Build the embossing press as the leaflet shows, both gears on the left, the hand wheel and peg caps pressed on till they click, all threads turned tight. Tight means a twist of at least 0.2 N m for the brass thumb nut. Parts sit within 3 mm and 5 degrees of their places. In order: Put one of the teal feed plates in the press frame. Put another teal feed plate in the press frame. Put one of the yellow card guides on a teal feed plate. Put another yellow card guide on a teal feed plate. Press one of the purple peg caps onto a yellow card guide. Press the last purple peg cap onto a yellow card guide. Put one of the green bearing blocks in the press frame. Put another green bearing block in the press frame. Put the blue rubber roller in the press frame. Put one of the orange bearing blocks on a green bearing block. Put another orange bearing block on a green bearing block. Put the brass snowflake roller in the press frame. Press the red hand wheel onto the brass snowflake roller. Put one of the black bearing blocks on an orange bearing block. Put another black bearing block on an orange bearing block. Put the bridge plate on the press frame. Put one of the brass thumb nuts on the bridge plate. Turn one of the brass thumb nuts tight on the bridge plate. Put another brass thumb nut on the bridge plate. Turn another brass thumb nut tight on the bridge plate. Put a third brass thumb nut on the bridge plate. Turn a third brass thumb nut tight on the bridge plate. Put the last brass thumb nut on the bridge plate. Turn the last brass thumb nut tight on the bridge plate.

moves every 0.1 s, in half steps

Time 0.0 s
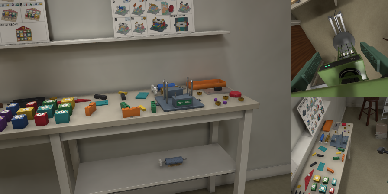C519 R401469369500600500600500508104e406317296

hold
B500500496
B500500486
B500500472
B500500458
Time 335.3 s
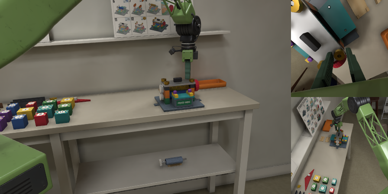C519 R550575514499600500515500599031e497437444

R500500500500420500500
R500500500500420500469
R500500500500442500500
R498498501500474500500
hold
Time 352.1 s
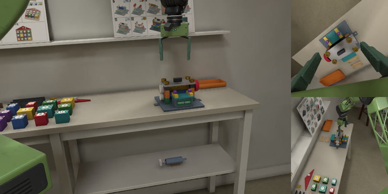C519 R532545490500600500402500519104e480405422

done
